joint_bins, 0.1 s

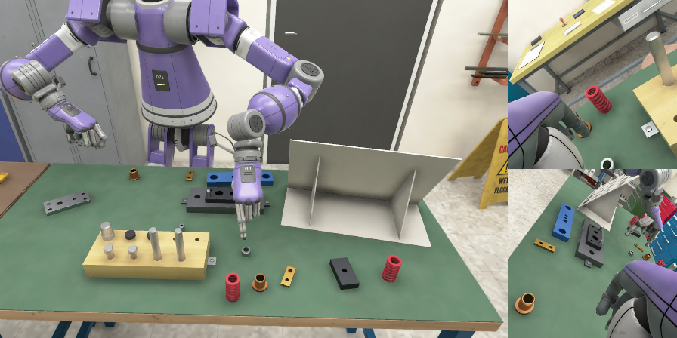R joints 47 50 -42 123 81 -75 -30, 340 -100 143, 0 0 -100, 9 100 0, 26, tips 16 18 107, 16 75 108, 6 43 75, -10 40 66. L joints 38 65 -38 105 37 -62 53, 474 368 85, 0 0 -100, -96 -28 0, 59, tips 15 2 124, 15 -100 125, 6 -44 74, -10 -40 66. Torso joints 518. Base. Camera 1079 490 632, -83 -13 -55, -18 98 3

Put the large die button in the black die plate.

128 128 128 128 128 128 128 68 128 128 128 128 128 128 128 128 128 128 128 128 130 121 128 121 121 122 136 116 128 125 123 128 131 126 128 128 128 128 128 128 128 128 128 128
